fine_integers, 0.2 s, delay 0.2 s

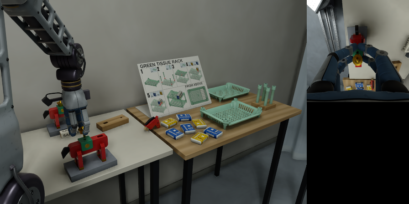R 681 59 163, 0 0 -100, 67 74 1, 0, tips 19 -6 146, 18 7 146, -18 17 147, -18 -19 147. Camera 62 -359 554, 90 23 -38, 24 -97 0
68106,5880,16349,11217,29328,79,0,1852,-649,14555,1842,657,14575,-1842,1700,14660,-1842,-1936,14651

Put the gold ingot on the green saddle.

68182,5824,15799,10988,29500,-69,0,1853,-404,14419,1842,253,14472,-1842,1193,14518,-1842,-1389,14453
